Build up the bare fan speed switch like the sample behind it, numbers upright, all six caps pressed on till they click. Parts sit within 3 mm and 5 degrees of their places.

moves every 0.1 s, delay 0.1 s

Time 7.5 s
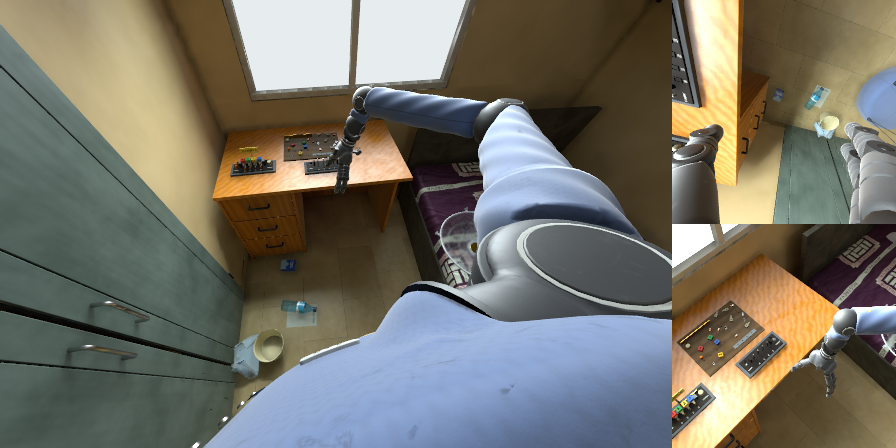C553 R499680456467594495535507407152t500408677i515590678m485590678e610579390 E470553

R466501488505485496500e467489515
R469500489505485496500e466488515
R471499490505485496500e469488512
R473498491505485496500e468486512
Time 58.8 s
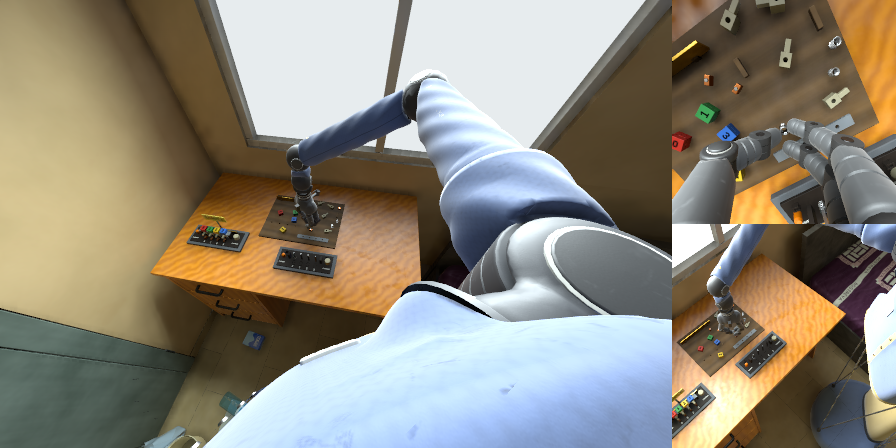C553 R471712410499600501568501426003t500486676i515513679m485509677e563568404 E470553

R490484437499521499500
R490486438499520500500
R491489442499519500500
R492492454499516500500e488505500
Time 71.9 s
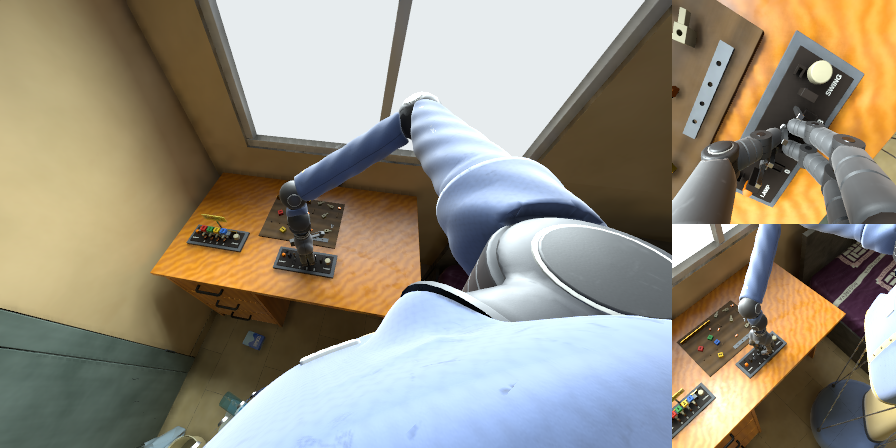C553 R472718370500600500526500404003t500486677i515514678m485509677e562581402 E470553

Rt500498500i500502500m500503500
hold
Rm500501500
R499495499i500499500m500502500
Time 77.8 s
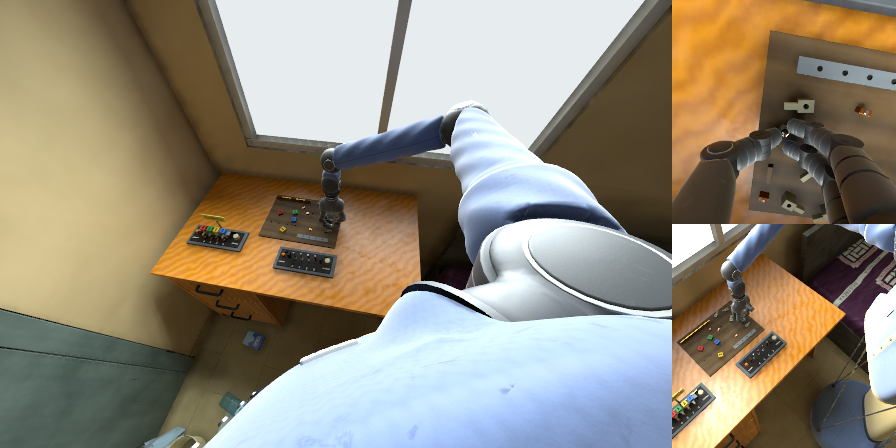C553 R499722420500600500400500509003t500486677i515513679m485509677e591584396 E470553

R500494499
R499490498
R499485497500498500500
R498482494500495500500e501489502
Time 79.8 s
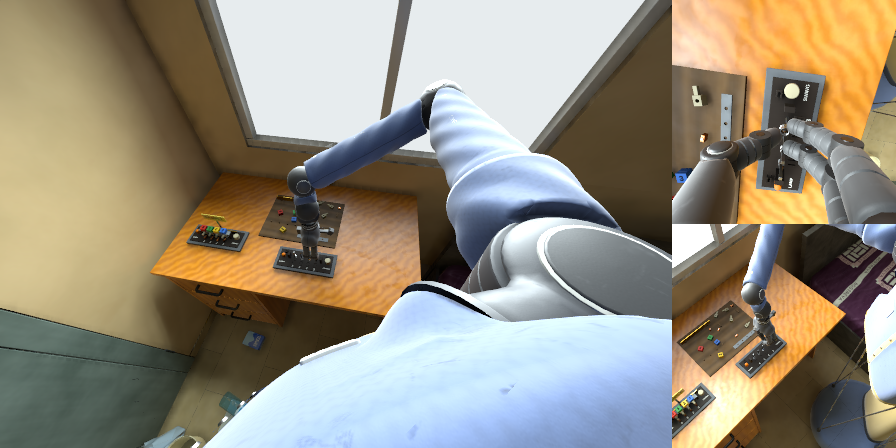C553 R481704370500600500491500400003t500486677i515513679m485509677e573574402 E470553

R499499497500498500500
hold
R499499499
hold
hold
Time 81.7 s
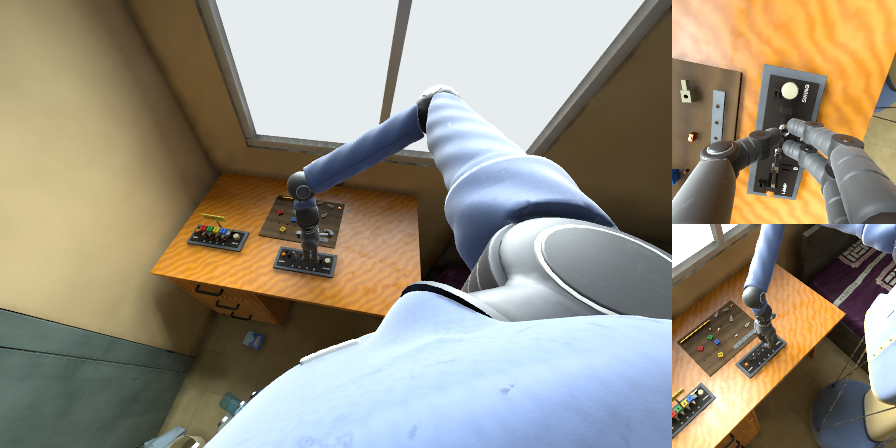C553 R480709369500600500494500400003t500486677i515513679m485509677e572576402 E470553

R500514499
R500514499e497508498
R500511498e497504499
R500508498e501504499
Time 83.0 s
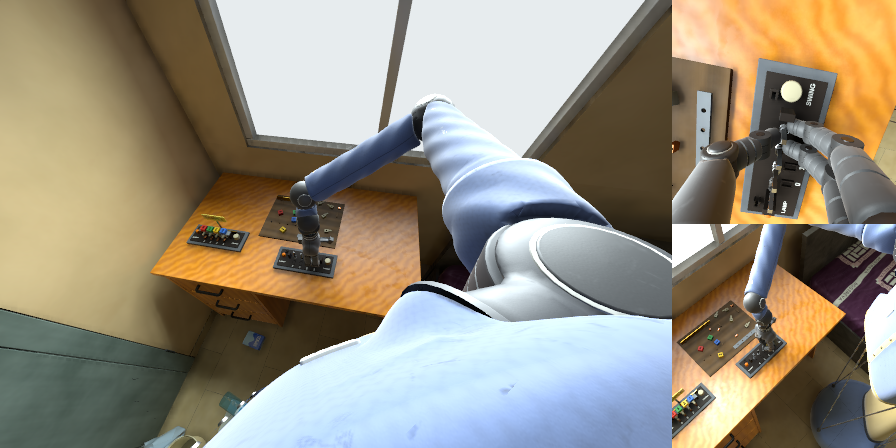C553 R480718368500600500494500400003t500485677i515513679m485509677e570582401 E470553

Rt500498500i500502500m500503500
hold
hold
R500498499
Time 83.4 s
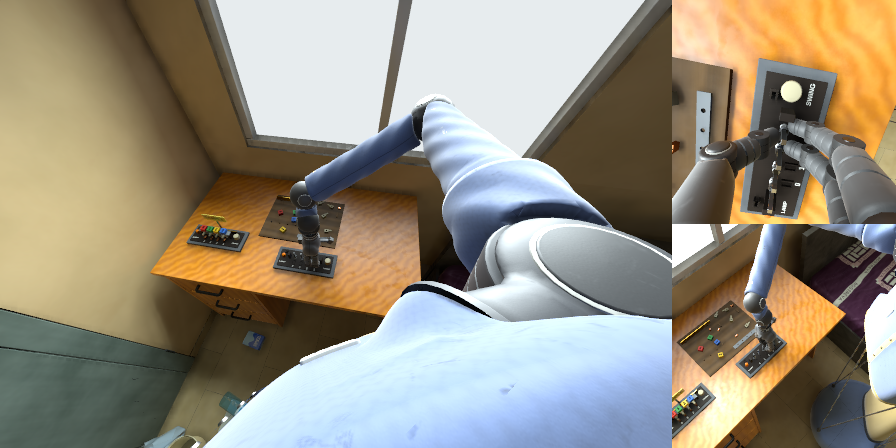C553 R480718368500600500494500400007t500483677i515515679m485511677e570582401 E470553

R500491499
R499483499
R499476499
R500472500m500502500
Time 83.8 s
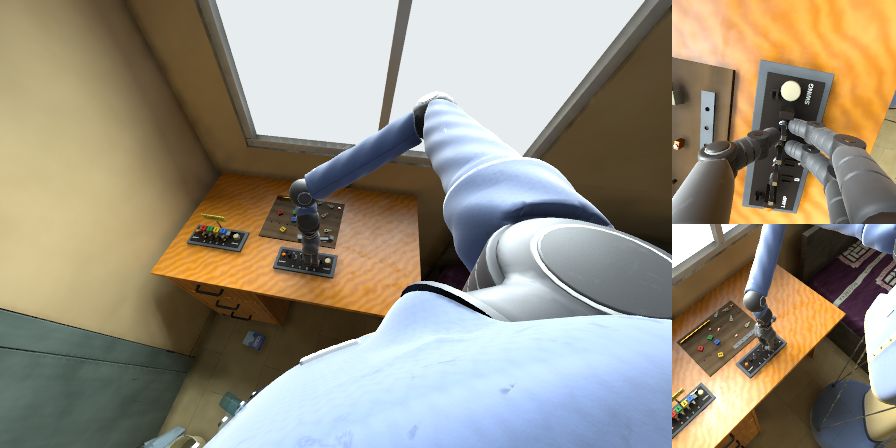C553 R480714368500600500494500400008t500483677i515515679m485512677e571580401 E470553

R499475502i500500499
R496481507500500499500t500498499i500503499m500505500
R491487519t500498500m500504501
R486492532500501499500t500498500i500502500e494491502
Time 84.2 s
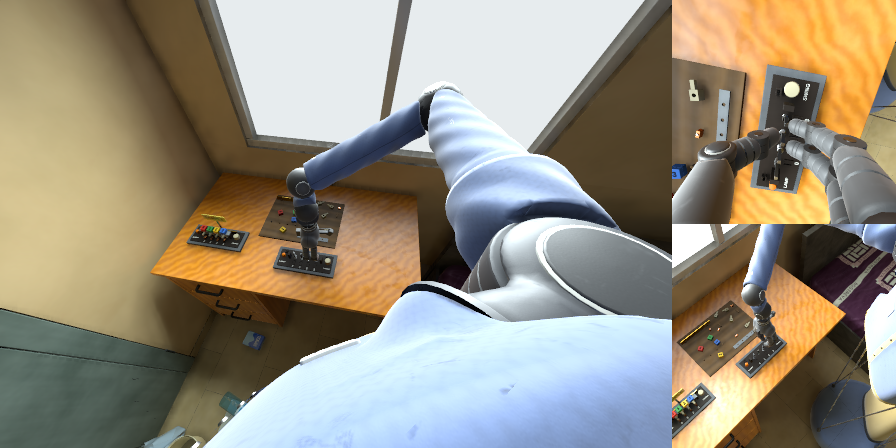C553 R480704370500600500494500400010t500483677i515516678m485514677e572574402 E470553

R481496544500502500500e491492502
R478498553501503500500e489495502
R478501556501503500500e485498502
R477503556501502500500e481499502
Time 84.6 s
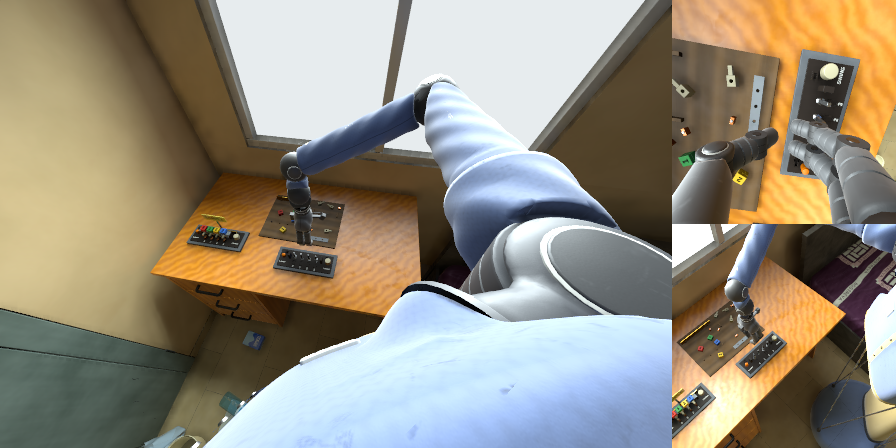C553 R472703389500600500491500400014t500481677i515518678m485517678e568571403 E470553

R477504556501502500500e477501502
R476504557501503501500e476503501
R476505557501503501500e473506500
R476506557e467507499
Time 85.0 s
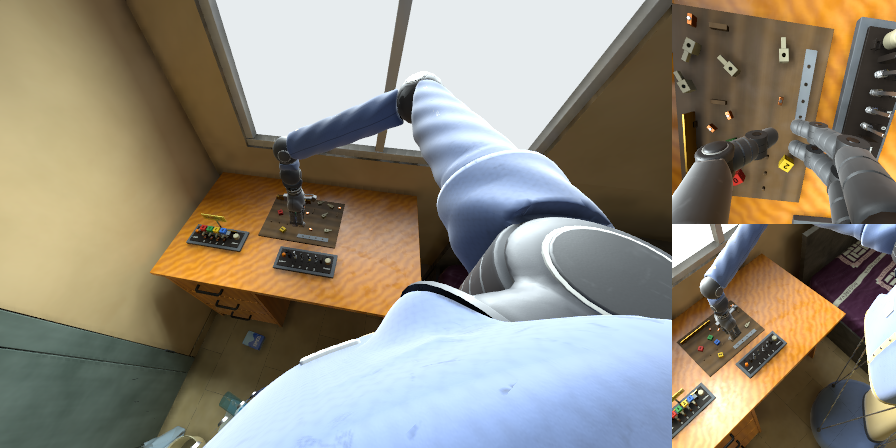C553 R462705414500600499487499401014t500481677i515518678m485517678e558570404 E470553

R477508556502502500500e462509498
R477507556502503500500e456509497
R478506554502503500500
R479505551502502500500
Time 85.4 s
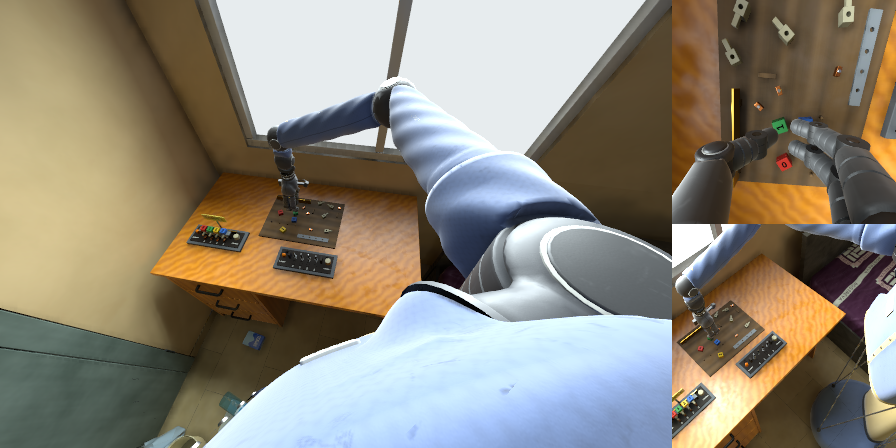C553 R452708440500600499483499401014t500481677i515518678m485517678e541573403 E470553

R483504541
R487503530502501500500
R493501518
R497500507
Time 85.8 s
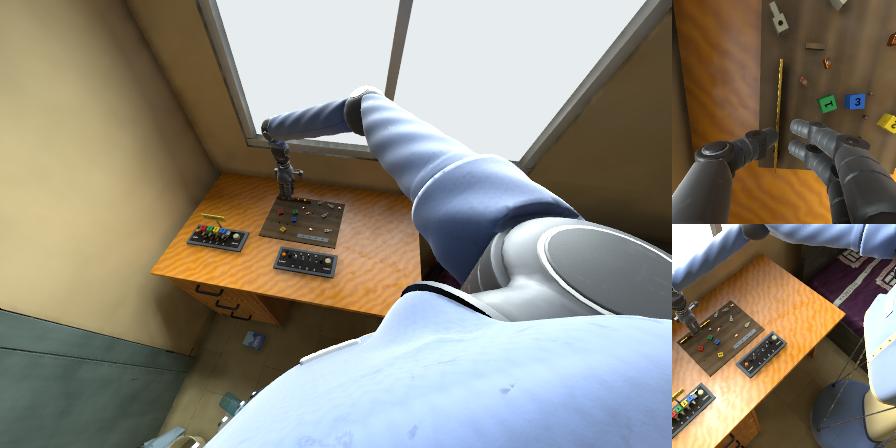C553 R445711459500600499481499402014t500481677i515518678m485517678e523577399 E470553

R499500501
hold
hold
hold
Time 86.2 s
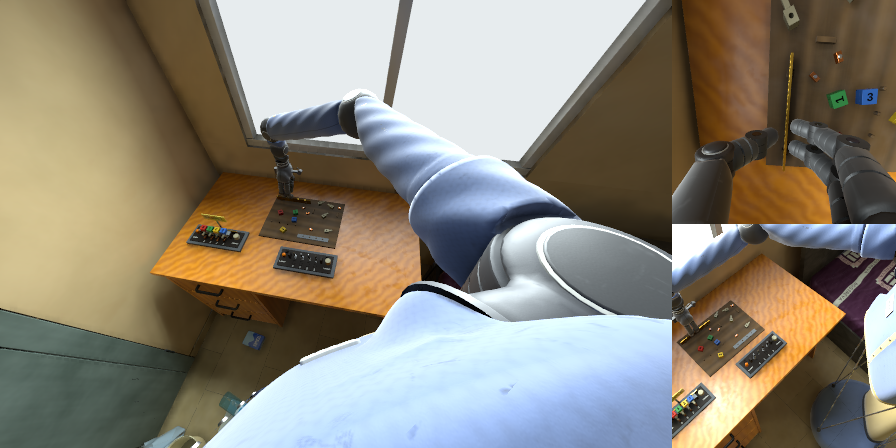C553 R444711461500600500481500402014t500481677i515518678m485517678e521578399 E470553

hold
hold
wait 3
R501498498
hold
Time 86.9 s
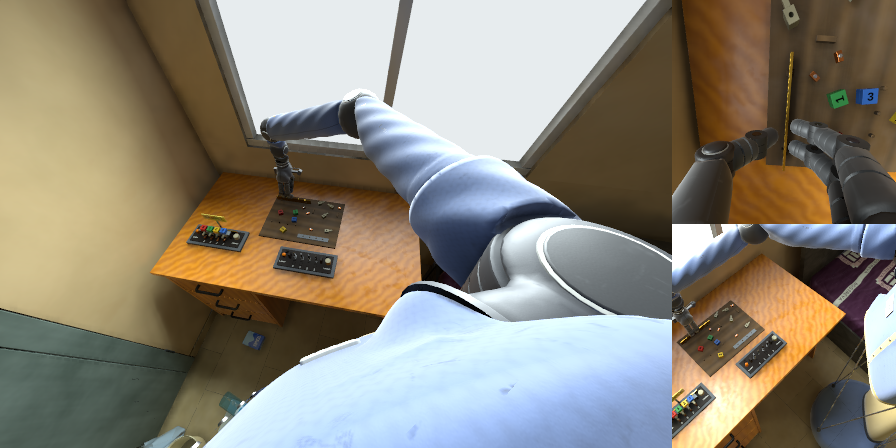C553 R444711461500600500481500402014t500481677i515518678m485517678e521578399 E470553

hold
hold
R500502497
R500506496500501501500
R500510496
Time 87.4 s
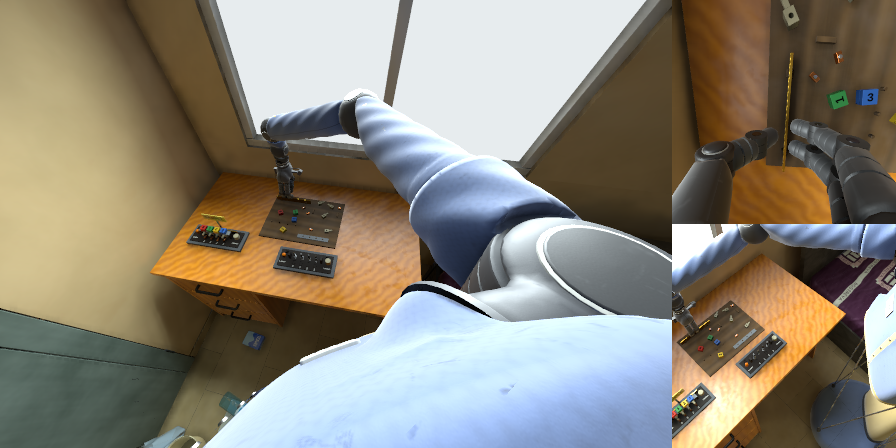C553 R444712461500600500481500402014t500481677i515518678m485517678e521578399 E470553

R500512497
R500511498
R500509498
R500505498500500500500
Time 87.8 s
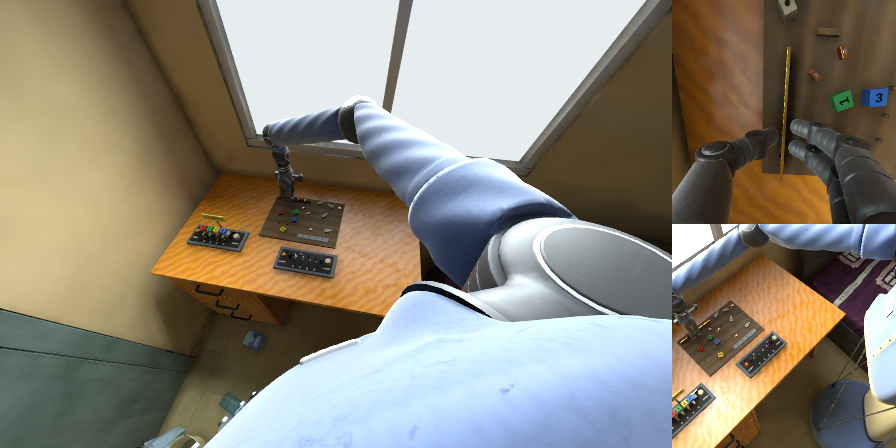C553 R444717460499600500480500402014t500481677i515518678m485517678e520582398 E470553

R500502498
hold
hold
Rt500505500i500496500m500495500
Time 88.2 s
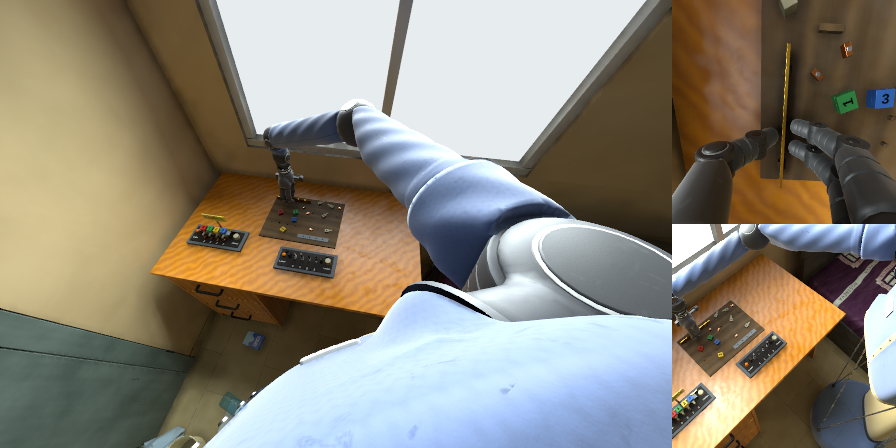C553 R444719460499600500480500402014t500481677i515518678m485517678e520583397 E470553

Ri500495500m500494500
Rt500506500i500495500m500494500
Rt500505500i500495500m500494500
Rt500505500i500495500m500494500
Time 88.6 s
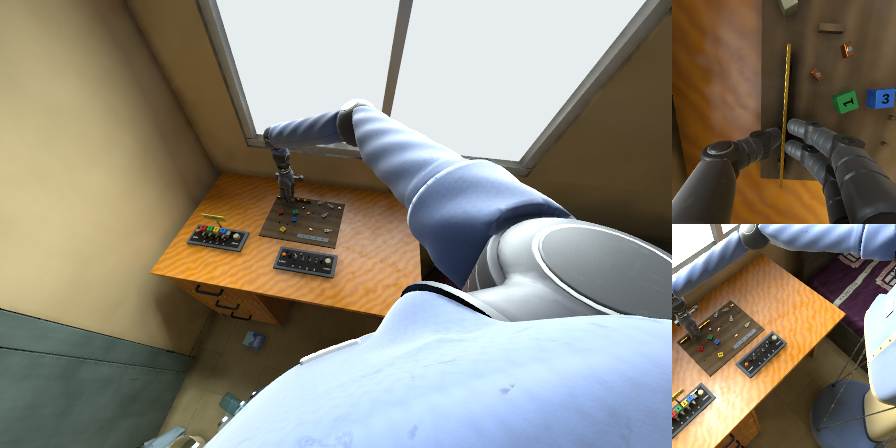C553 R444719460499600500480500402003t500487677i515513678m485512679e520583397 E470553

Rt500500499i500495500m500499500
Rt500505497i500497498m500495497
Rt500513494i500493496m500490495
Rt500520491i500488494m500486493
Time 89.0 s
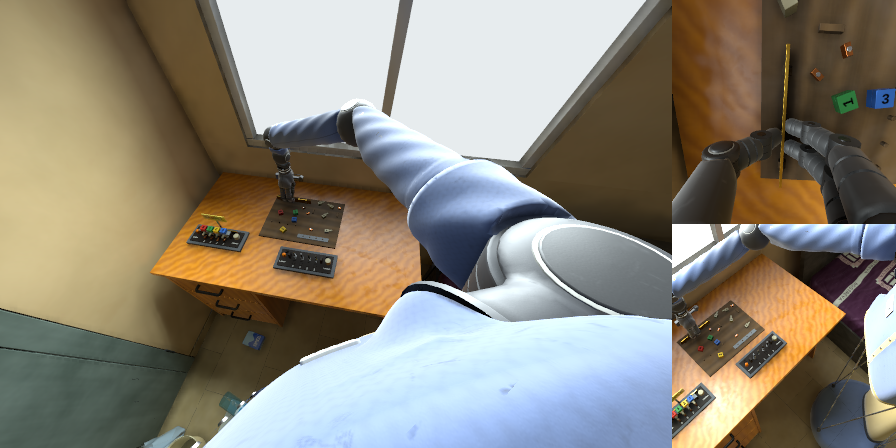C553 R444719460499600500480500402000t500487677i515510678m485510678e520583397 E470553

Rt500520490i500487494m500485493
Rt500519491
Rm500484493
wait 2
R500496499
R500494499
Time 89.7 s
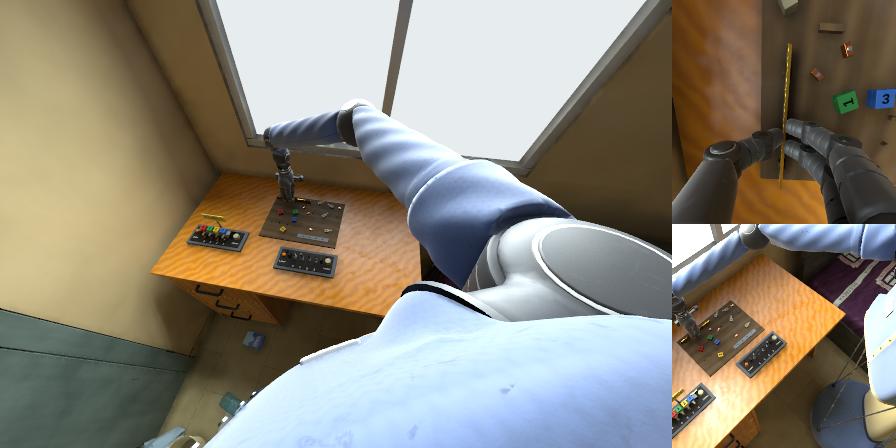C553 R444719460499600500480500402000t500489676i515510678m485510678e520583397 E470553

R500491498
R501489498
R501487495
R502487489
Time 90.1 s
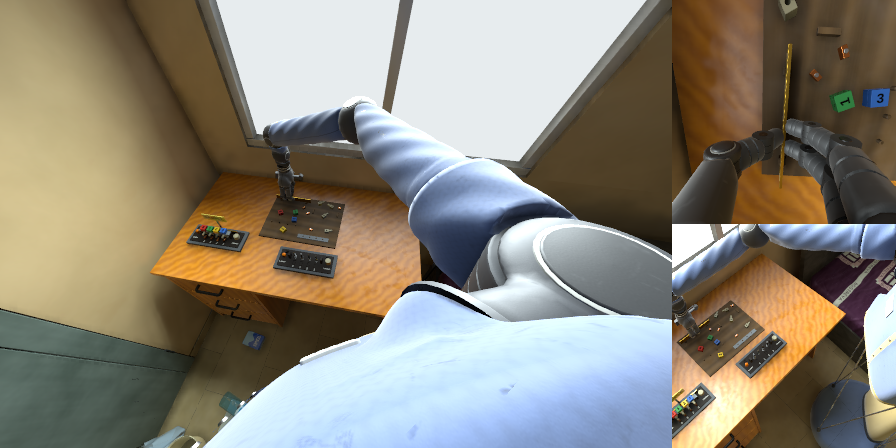C553 R444717460499600500480500402000t500489676i515510678m485510678e521581398 E470553

R506488477e516492505
R511489464499500500500e526491507
R514490451
R516492442
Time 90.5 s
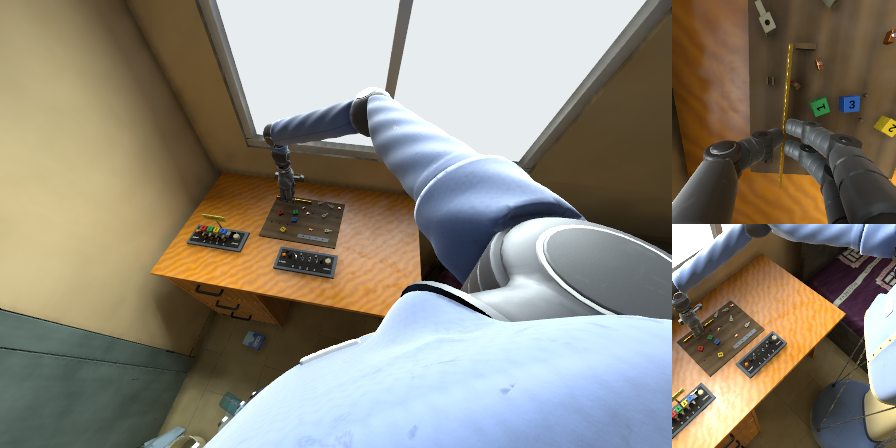C553 R447713451499600500480500402000t500489676i515510678m485510678e532577401 E470553

R517492438498499500500
R517493437e531499502
R517495437e526500501
R516496437498500499500e522501500
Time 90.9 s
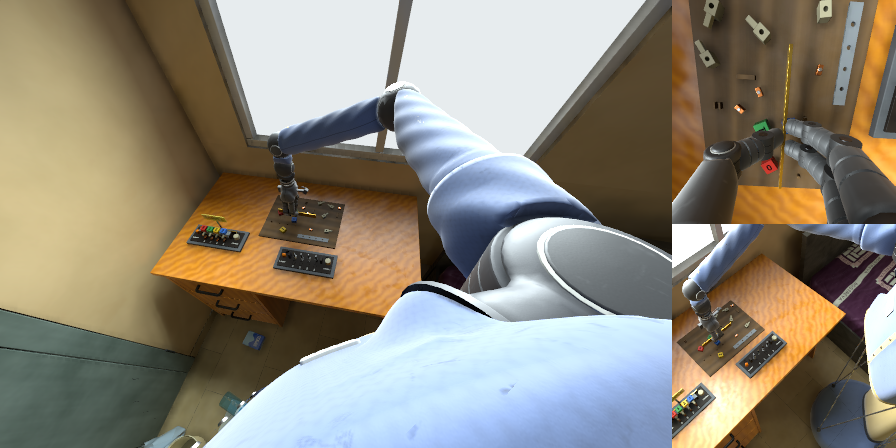C553 R454709425499600500481499402000t500489676i515510678m485510678e549575403 E470553

R516496437
R517496438
R517497440498499500500
R515498444e512506498
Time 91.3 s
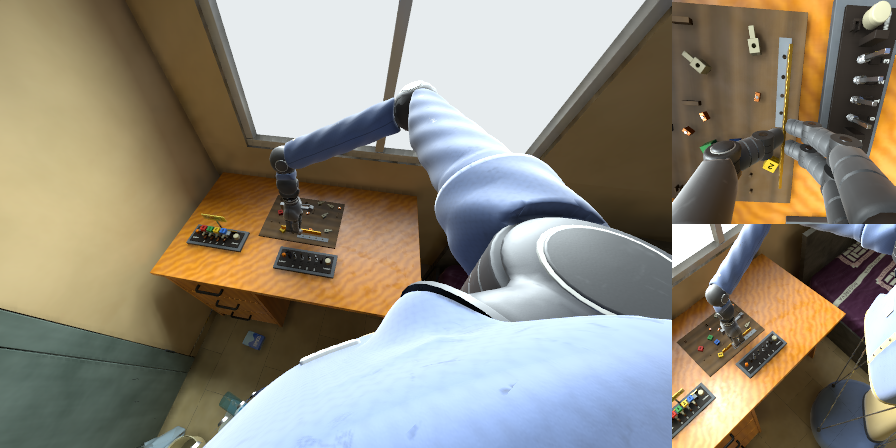C553 R461708399499600499481499402000t500489676i515510678m485510678e559575403 E470553

R512498454e508503499
R509498465498500499500
R505499478
R502500489
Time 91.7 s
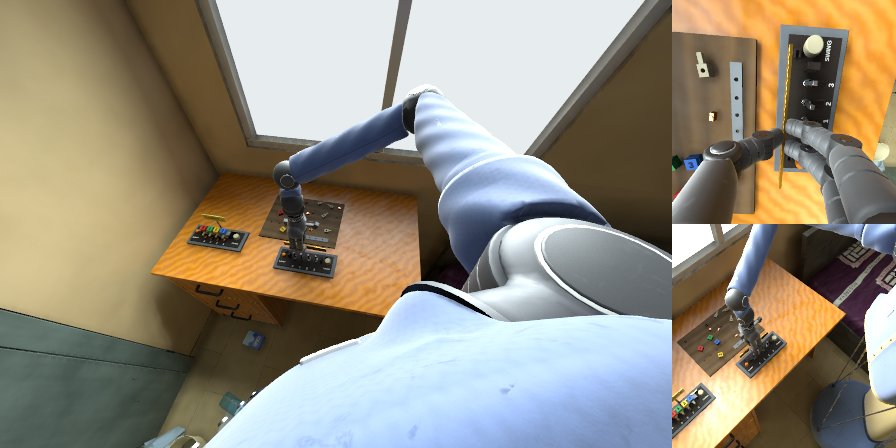C553 R467708379499600498481498402000t500489676i515510678m485510678e563577403 E470553

hold
hold
R500498499
hold
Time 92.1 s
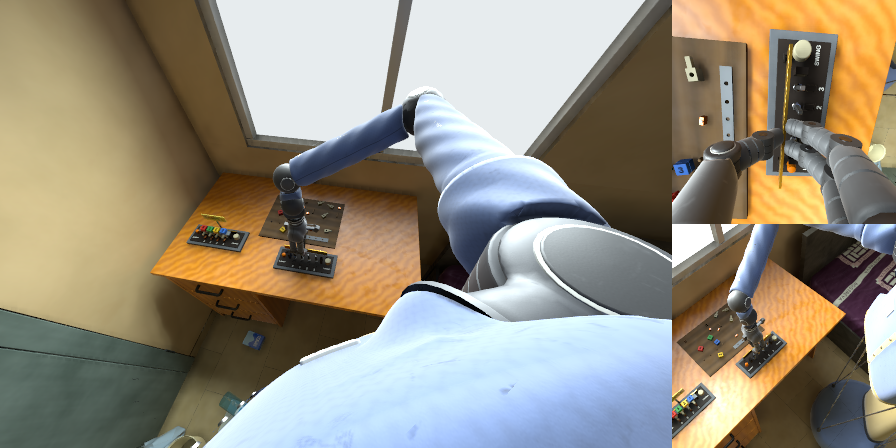C553 R468708376500600497481497402000t500489676i515510678m485510678e563578402 E470553

hold
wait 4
R500502498500500498500
R500506497500499496500
R500508497499499496500
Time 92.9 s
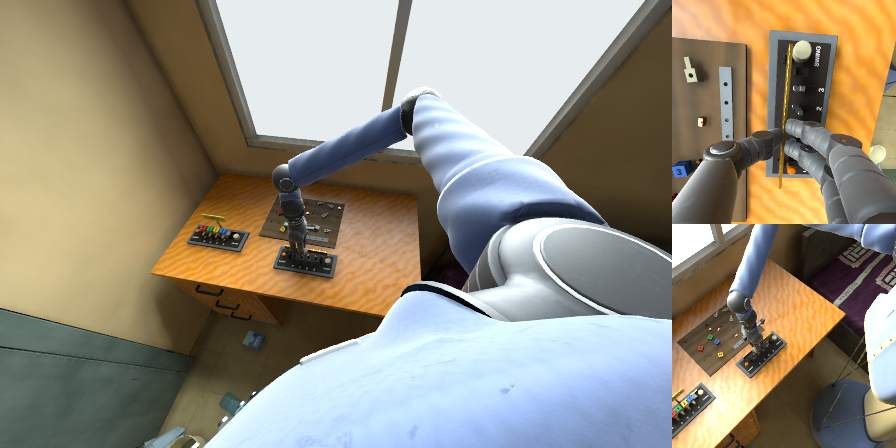C553 R468709376502600496482497402000t500489676i515510678m485510678e562578403 E470553

R499507497499500496500
R500505499500500497500
R500503499
R500501501
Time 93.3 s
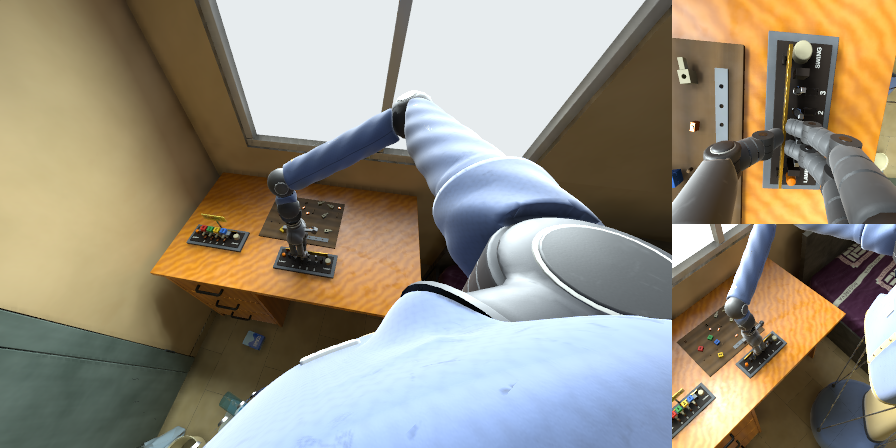C553 R468713376506600495482497402000t500489676i515510678m485510678e557580402 E470553

R500500502
R500500500
R498500497
R497500497501500501500
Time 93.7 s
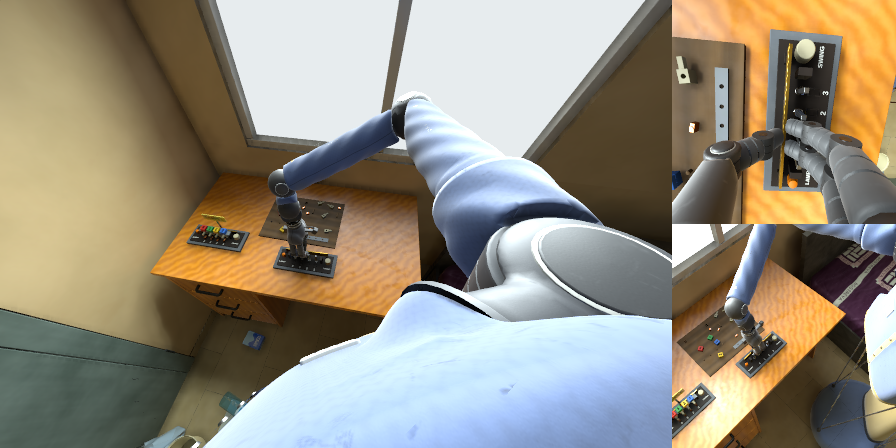C553 R468714376506600495482497402000t500489676i515510678m485510678e556581402 E470553

R496501499501501502500
R498501500501501503500
R499501500501500503500
R499501500500498502500
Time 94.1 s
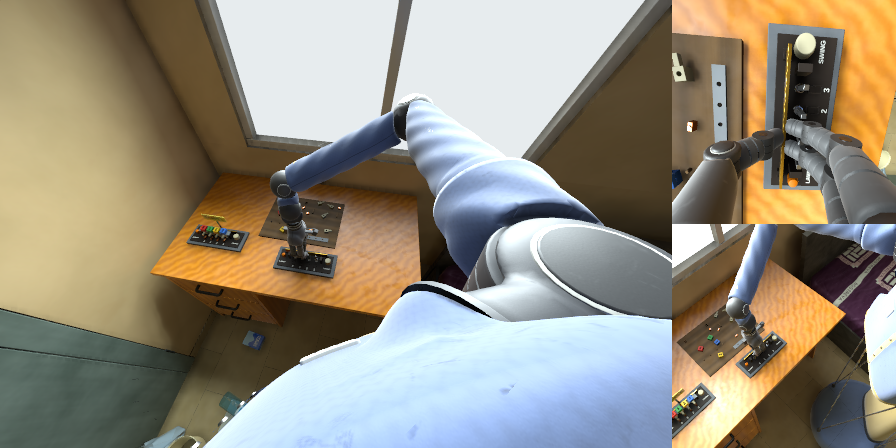C553 R467715376503600497481497402000t500489676i515510678m485510678e558582402 E470553

R499500500500498502500
R498500499500500502500
R498500497500502501500
R499501498501502501500
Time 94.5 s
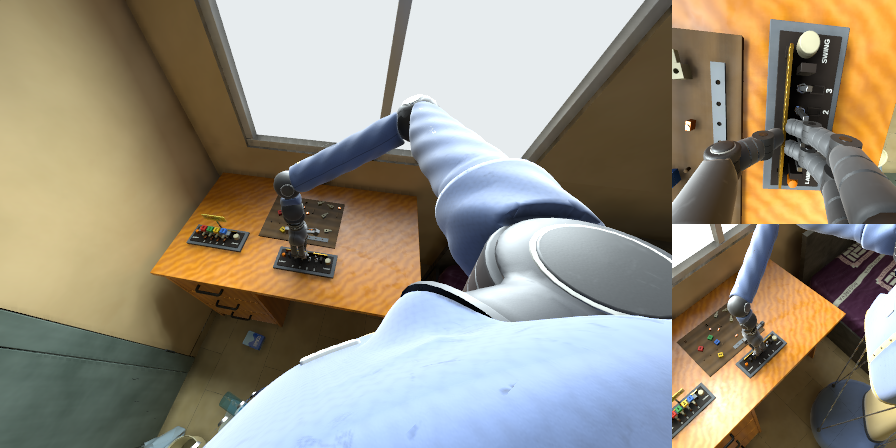C553 R467716376501600496483497402000t500489676i515510678m485510678e560582402 E470553

R499502499501500501500
R499501499500499501500
hold
Rt500518492i500486494
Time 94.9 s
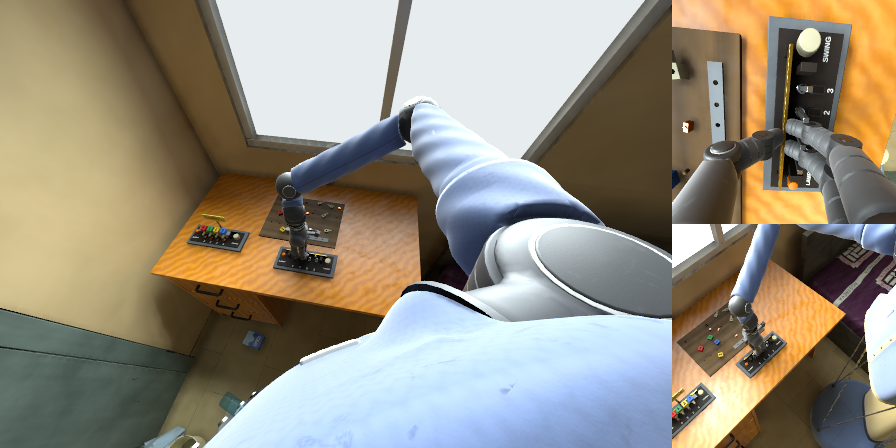C553 R468717376500600497483497402000t500489676i515510678m485510678e562583402 E470553

hold
Rt500513494i500489495m500488495
Rt500505498i500496498m500496498
Rt500499500i500501500m500501500
Rt500498500i500502500m500502500
Rt500497500i500503500m500503500
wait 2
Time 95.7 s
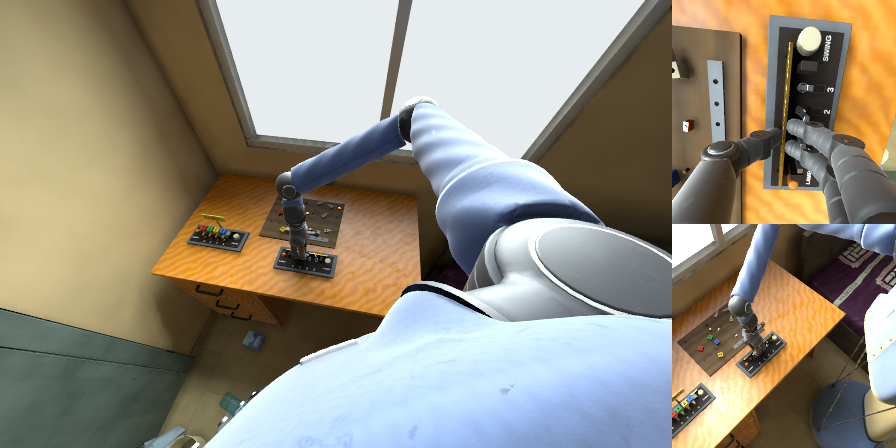C553 R467716376500600497483497402004t500486677i515513678m485513678e562583402 E470553

hold
R500498498
R500495498m500501500
R500489499
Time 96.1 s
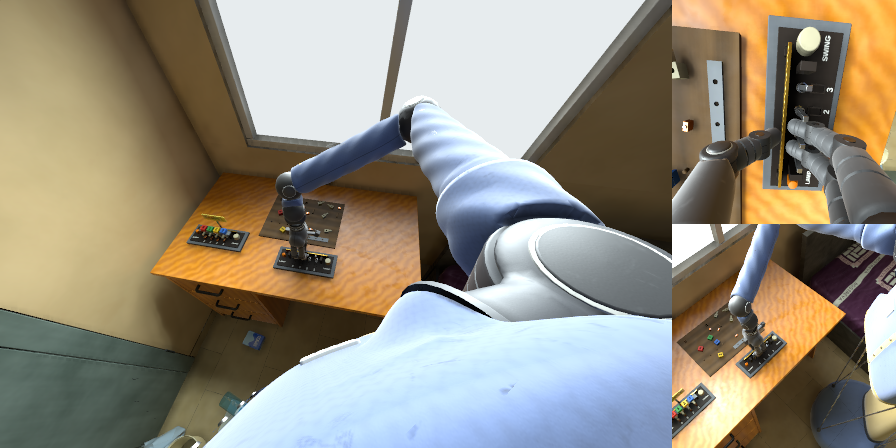C553 R467716376500600497482497402006t500485677i515514678m485514679e562583402 E470553

R500480499e502488502
R500474499e503483503
R500478499t500499500
R500486499
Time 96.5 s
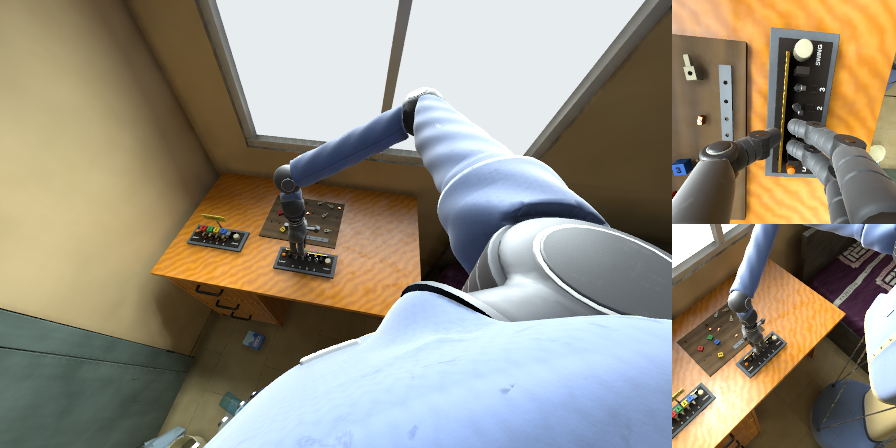C553 R467708376499600497482497402007t500485677i515514678m485514679e563578402 E470553

hold
R499497499
hold
hold
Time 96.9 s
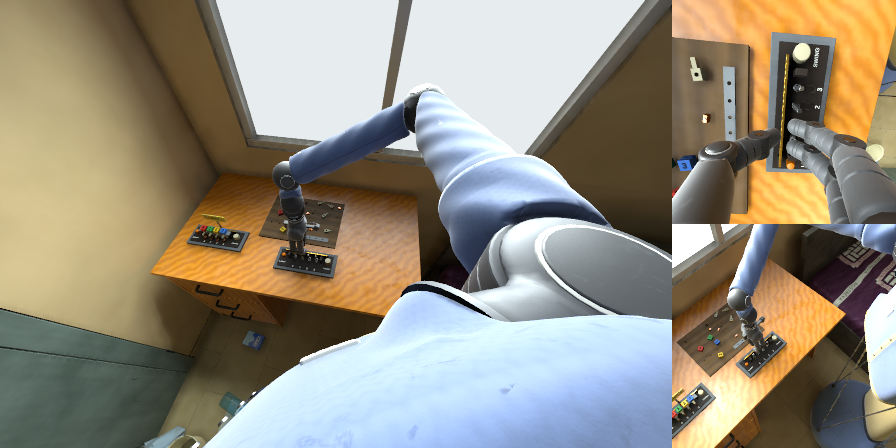C553 R468706376499600497482497402007t500484677i515514678m485514679e563576403 E470553

Rt500499500i500501500
Rt500489504i500511504m500511503
Rt500468507i500536507m500535506
Rt500445505i500556504m500556504
Rt500440497i500553499m500553499
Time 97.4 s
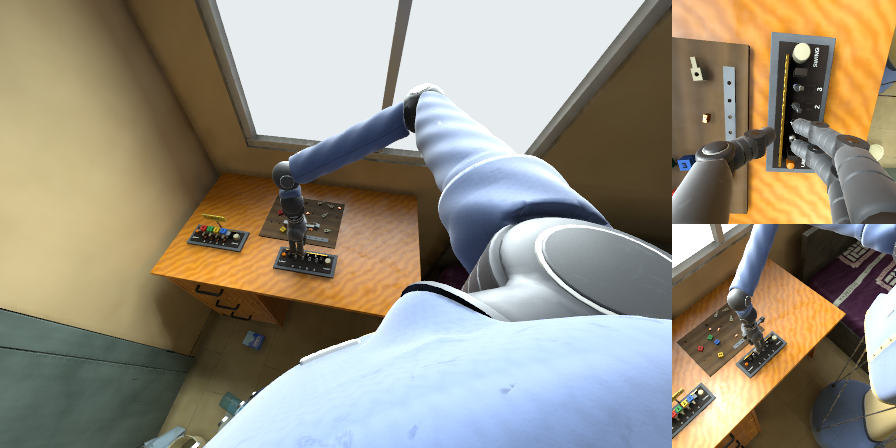C553 R468706376500600497482497402034t500471681i515528683m485528682e563576403 E470553

Ri500541493m500540493
Rt500477493i500524493m500524493
Rt500489496m500513496
Ri500505498
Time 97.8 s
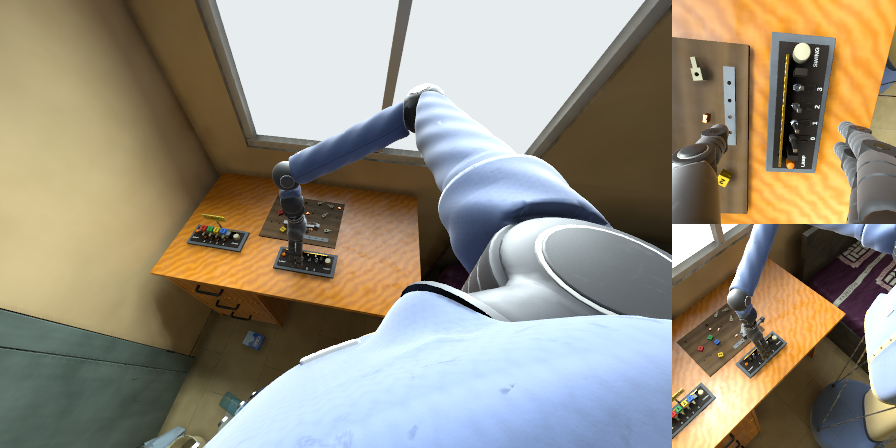C553 R467706376500600497482497402150t500412678i515585680m485584680e563576403 E470553

Rt500503500i500497500m500496500
Rt500513500i500488500m500488500
R500498500500501500500i500488500m500489500
R500497504500502500500t500510499i500489499m500490499
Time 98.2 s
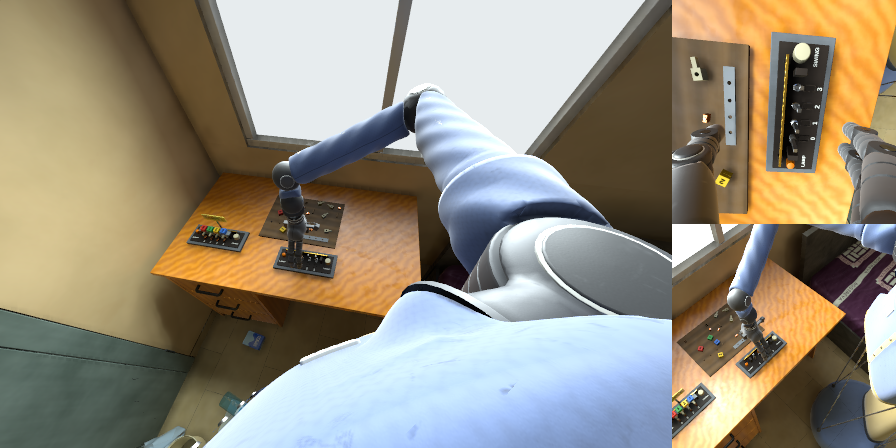C553 R467706376500600497483497402148t500413677i515584679m485583679e563576403 E470553

R500497507501503500500t500508500i500489500m500489500
R501496510501503500500t500507500i500489500m500489500
R501496512500504500500t500506500i500488500m500488500
R501496513500504500500t500507500i500488500m500489500
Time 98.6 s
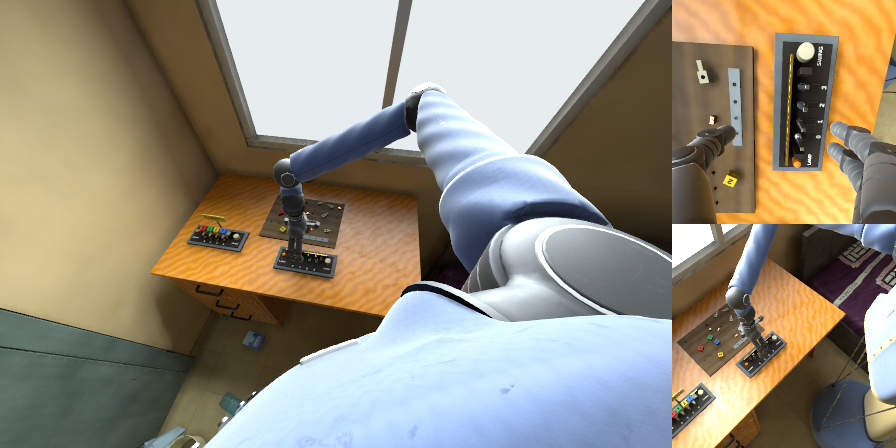C553 R468705380499600497479497402121t500426677i515569678m485569678e564575403 E470553

R501496513501504500500t500507500i500488500m500489500
R501496513501505500500t500508500i500488500m500488500
R501497513501505500500t500509500i500488499m500488500
R501498513500504500500t500509499i500488493m500488495
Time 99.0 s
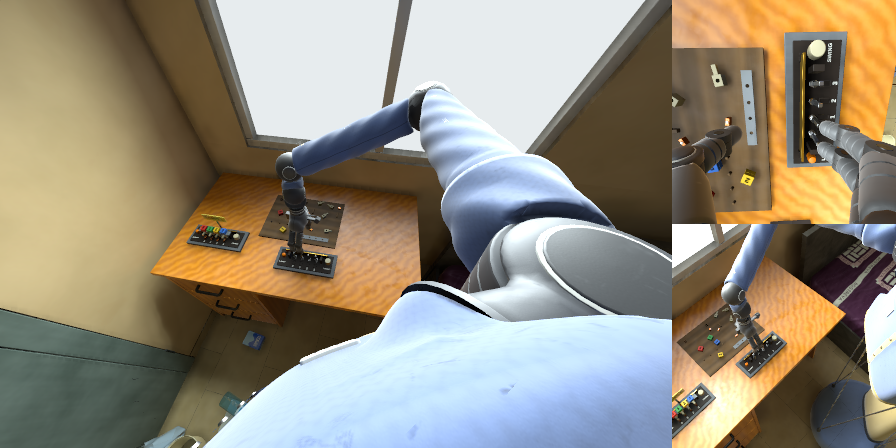C553 R468704386499600498472497404098t500434677i515554678m485555678e566575403 E470553

R501498513500504500500t500510500i500488488m500488489
R501499513501505499500t500510500i500487484m500487483
R501500513501505499500t500510499i500489489m500489487
R500501512501504500500t500511491i500490494m500490493
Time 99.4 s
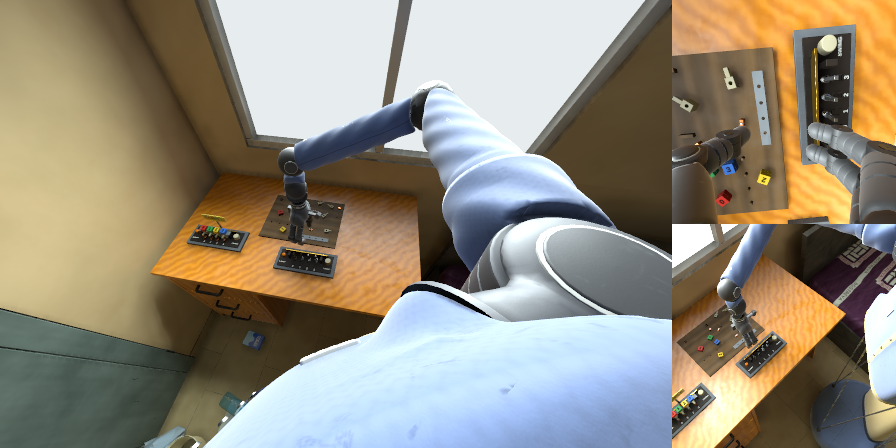C553 R469703393500600498465498406068t500446677i515537666m485538667e567574403 E470553

R501503513501504500500t500512486i500491498m500490498e502500500
R501505513501504500500t500512485i500487500m500487500e500501500
R501507513501504500500t500511490i500489500m500488500
R501510512500505500500t500508495i500495500m500495500
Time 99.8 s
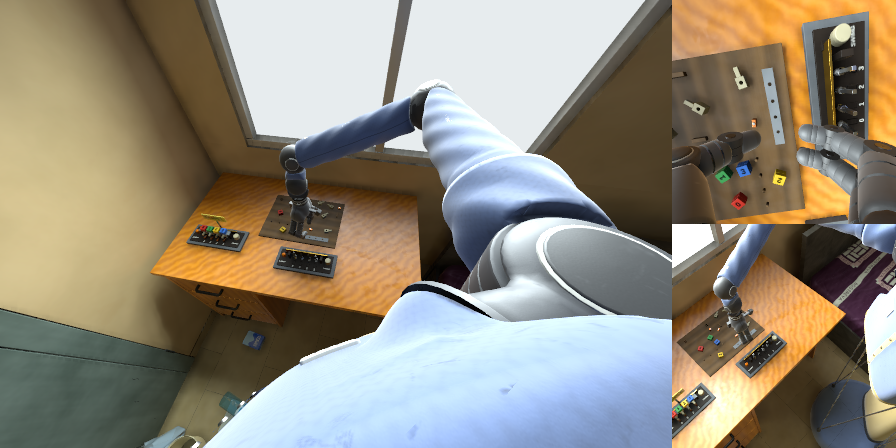C553 R469705399499600499459499409039t500462663i515524660m485524660e568574403 E470553

R501511512500505500500t500506499i500497500m500496500
R501512513501504500500t500505500m500498500
R501512513501504500500t500506500
R501511512501504500500t500507500
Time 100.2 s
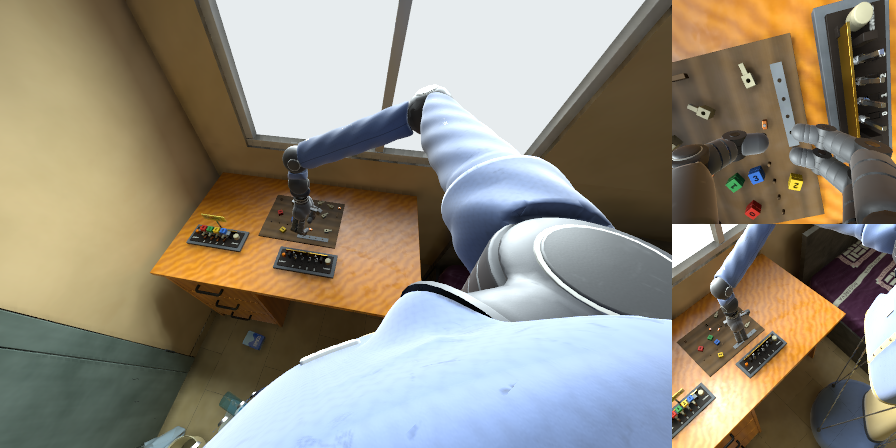C553 R470711405500600499453499412023t500471659i515517660m485517660e567577402 E470553

R501510512501504500500t500507500
R501508509501503500500t500506500
R501507506501503500500t500501499i500499499m500499499
R500504503t500502498i500497498m500497498
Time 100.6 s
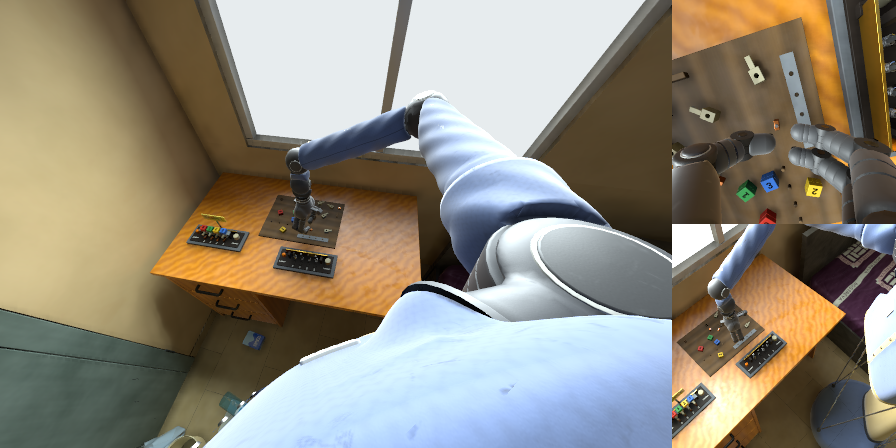C553 R471716410500600499448499414015t500480659i515517660m485517660e566580402 E470553

R500501501t500501499i500499499m500499499
Rt500503499i500498499m500498499
Rt500505499i500497499m500497499
Rt500501501i500501501m500502501
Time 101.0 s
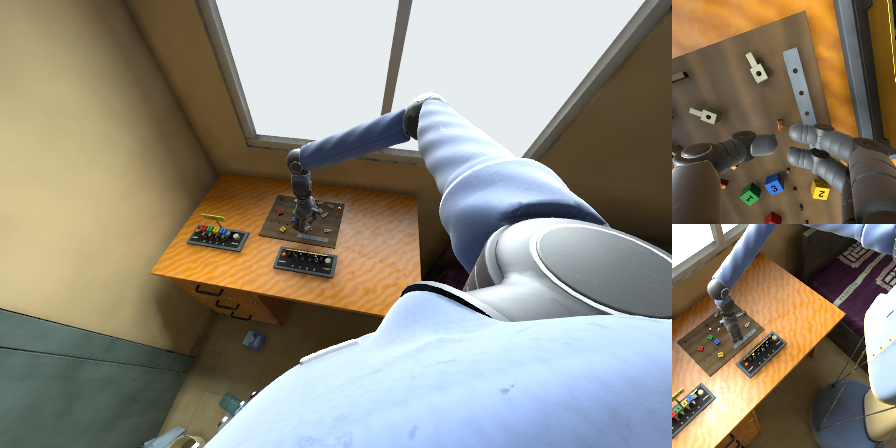C553 R471717412500600500447500415011t500481657i515515659m485515659e566581401 E470553

hold
hold
Rt500499501
hold
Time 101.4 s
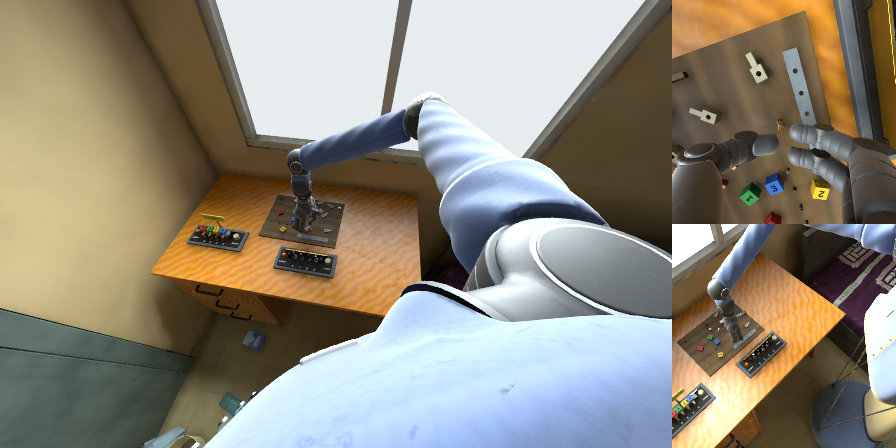C553 R471717412500600500447500415011t500482658i515516660m485516660e566581401 E470553

hold
R500503500
R500507501
R500510501
R500511501
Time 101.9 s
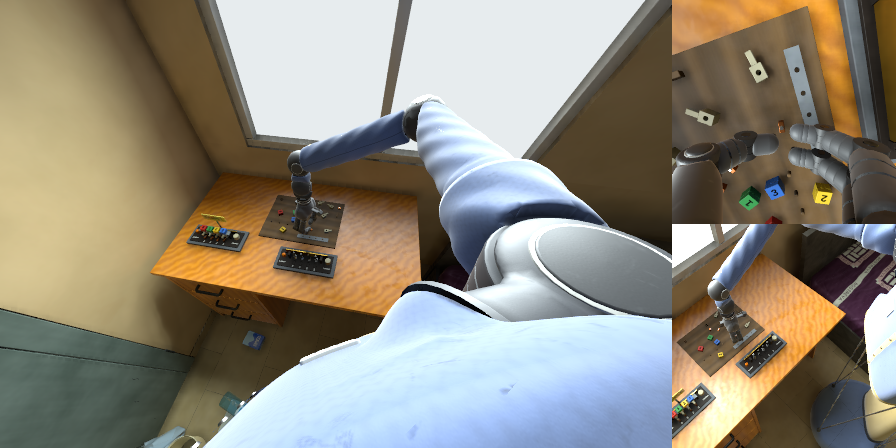C553 R471720412500600500447500415011t500482659i515516660m485517660e566582401 E470553

R501511500500499501500e498505499
R500509499
R500505498
R499502498
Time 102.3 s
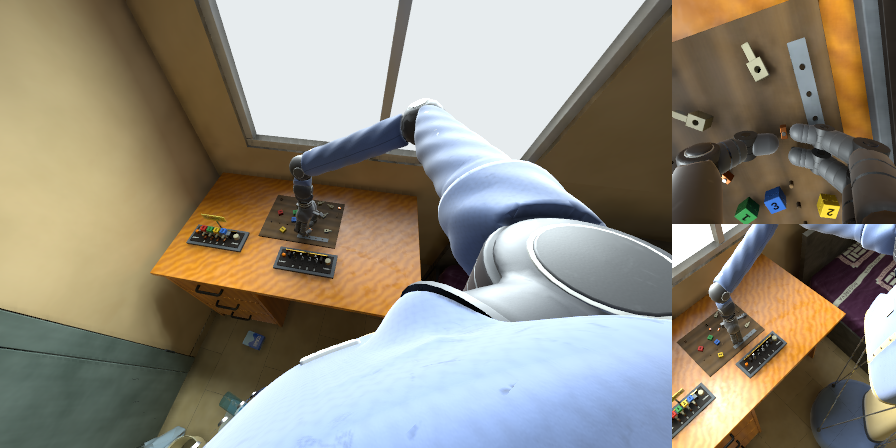C553 R471725413499600499447499415011t500482659i515516660m485517660e565584401 E470553

hold
hold
Rt500504500i500496500m500496500
Rt500505500i500495500m500495500
Rt500505500i500495500
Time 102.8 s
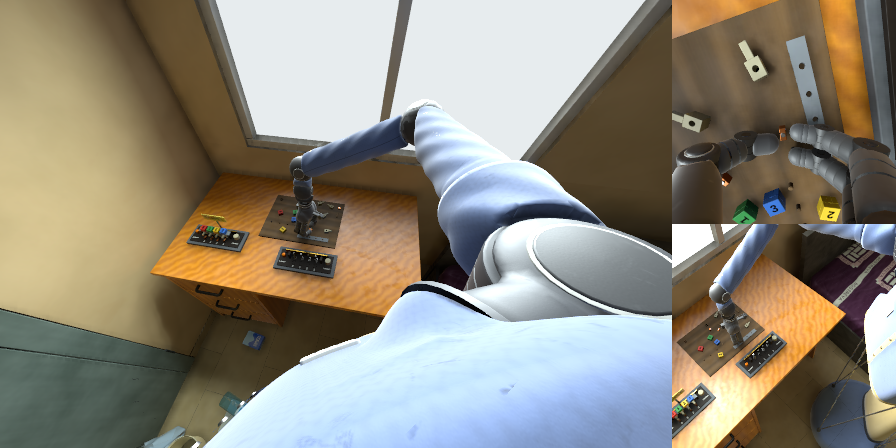C553 R471726413499600499447499415010t500483659i515515660m485516660e565585401 E470553

Rt500504500i500495500m500495500
Rt500504500i500495500m500495500
Rt500499500i500500499m500495500
R500499499t500501498i500498498m500500499
